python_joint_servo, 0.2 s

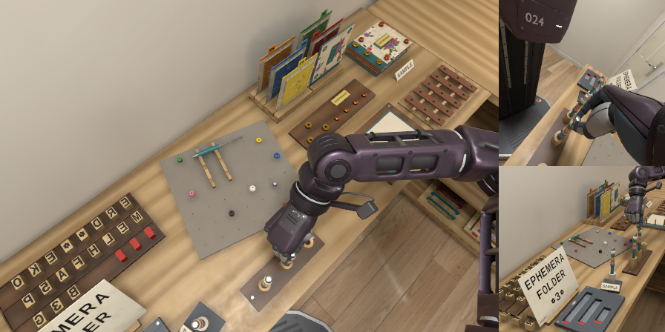R joints 94 46 -95 118 126 -67 -44, 335 -56 158, -20 -7 -98, -36 93 0, 2, tips 13 30 104, 13 50 105, 6 37 56, -8 35 50, -18 34 46. Torso joints 617. Camera 269 70 737, 39 -18 -90, -37 -93 3
arm.servo_j([1.648, 0.806, -1.660, 2.052, 2.197, -1.162, -0.768])
arm.gripper.move(0.002)
arm.move_thumb(0.013, 0.030, 0.104)
arm.move_index(0.013, 0.050, 0.105)
arm.move_middle(0.006, 0.037, 0.056)
arm.move_ring(-0.008, 0.035, 0.050)
arm.move_little(-0.018, 0.034, 0.046)
torso.move(0.617)

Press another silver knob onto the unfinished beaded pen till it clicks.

arm.servo_j([1.641, 0.807, -1.663, 2.053, 2.191, -1.159, -0.771])
arm.gripper.move(0.000)
arm.move_thumb(0.014, 0.040, 0.102)
arm.move_index(0.014, 0.041, 0.103)
arm.move_middle(0.006, 0.037, 0.055)
arm.move_ring(-0.008, 0.035, 0.049)
arm.move_little(-0.018, 0.033, 0.045)
